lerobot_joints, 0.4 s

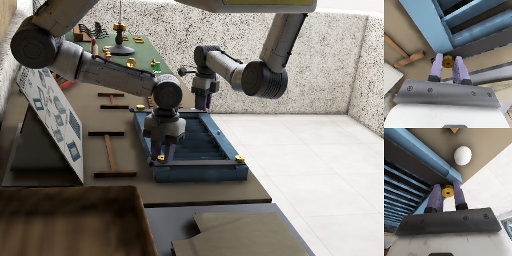R joints 1 -11 6 93 -11 -93 143, 405 -203 864, 0 0 -100, 50 -87 0, 24. L joints 37 33 -126 123 14 -77 -117, 89 136 867, 0 0 -100, -81 -58 0, 25. Torso joints 558. Base. Camera -943 767 1412, 77 -53 -36, -54 -84 9
{"right_j1.pos": 1.4, "right_j2.pos": -10.6, "right_j3.pos": 6.4, "right_j4.pos": 93.2, "right_j5.pos": -10.7, "right_j6.pos": -93.5, "right_j7.pos": 143.3, "right_grip.pos": 26, "left_j1.pos": 37.3, "left_j2.pos": 32.6, "left_j3.pos": -126.1, "left_j4.pos": 122.8, "left_j5.pos": 14.2, "left_j6.pos": -76.9, "left_j7.pos": -117.0, "left_grip.pos": 26, "t1.pos": 558.3, "forward.pos": 0.0, "left.pos": 0.0, "turn_left.pos": 0.0}

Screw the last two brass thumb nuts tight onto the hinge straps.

{"right_j1.pos": 1.5, "right_j2.pos": -10.3, "right_j3.pos": 6.1, "right_j4.pos": 93.2, "right_j5.pos": -10.4, "right_j6.pos": -93.6, "right_j7.pos": 142.6, "right_grip.pos": 42, "left_j1.pos": 37.3, "left_j2.pos": 32.8, "left_j3.pos": -125.9, "left_j4.pos": 122.9, "left_j5.pos": 13.9, "left_j6.pos": -76.8, "left_j7.pos": -116.7, "left_grip.pos": 42, "t1.pos": 558.2, "forward.pos": 0.1, "left.pos": 0.0, "turn_left.pos": 0.0}
